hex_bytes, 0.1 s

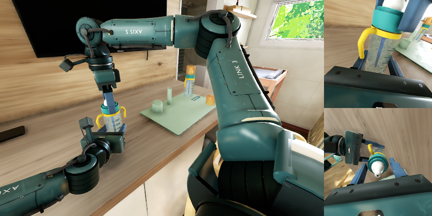R -174 196 376, 0 100 -1, -50 1 87, 64. L -174 288 379, -2 16 99, 100 1 2, 55. Base. Head -49 29. Camera 336, 0 48 88, 100 0 0

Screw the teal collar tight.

8057F67F87F38115CA6A58008008008008008009F8800800800800800
